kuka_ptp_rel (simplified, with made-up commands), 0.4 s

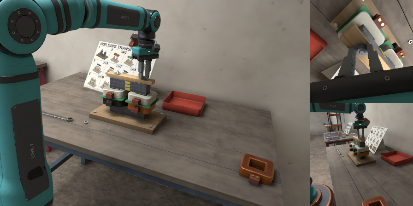R joints 0 -4 99 0 85 -73, 617 4 224, -1 0 -100, -96 29 1, 24. Camera -224 -523 520, 81 44 -39, 51 -86 8

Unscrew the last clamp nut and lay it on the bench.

PTP_REL {A1 -0.03, A2 -0.09, A3 0.19, A4 -0.08, A5 -0.21, A6 47.68}
